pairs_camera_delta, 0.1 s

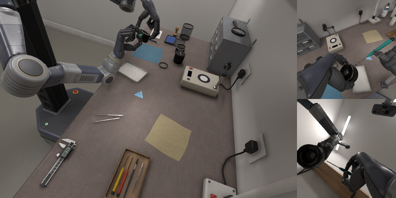R -26 -268 658, 96 -29 -5, -28 -88 -39, 0, tips 18 35 107, 19 54 109, 7 45 64, -10 43 57, -22 42 52. L -21 -315 764, -47 75 47, -87 -48 -10, 56, tips 16 -13 125, 24 -83 126, 6 -84 125, -10 -43 55, -22 -42 51. Camera 596, 16 -64 -75

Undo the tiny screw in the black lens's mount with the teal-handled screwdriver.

R: position x=+1 y=+4 z=-2 rotation rx=+2.3 ry=-8.8 rz=+15.9 thumb thumb_x=+0 thumb_y=+5 thumb_z=-2 index index_x=+0 index_y=-4 index_z=-2 middle middle_x=+0 middle_y=+0 middle_z=+0 little little_x=+0 little_y=+0 little_z=+0 | L: position x=-1 y=-1 z=-1 grip=-15 thumb thumb_x=+1 thumb_y=-22 thumb_z=-4 index index_x=-1 index_y=+10 index_z=-1 middle middle_x=+0 middle_y=+12 middle_z=-3 ring ring_x=+0 ring_y=+0 ring_z=+0 little little_x=+0 little_y=+0 little_z=+0
